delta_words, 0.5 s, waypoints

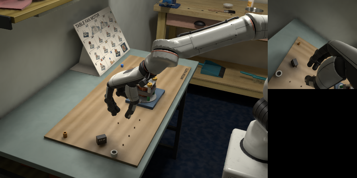R -17 623 906, -1 100 2, -88 -1 47, 28, tips 21 42 176, 34 91 178, 9 91 178, -14 58 93, -30 55 84. Base. Camera 766, 2 50 86, 100 -4 0

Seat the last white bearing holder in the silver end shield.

R left 21 down 58 near 85 ccw 2t500500500i500500500m500500500r500500500l500500500 B500500500
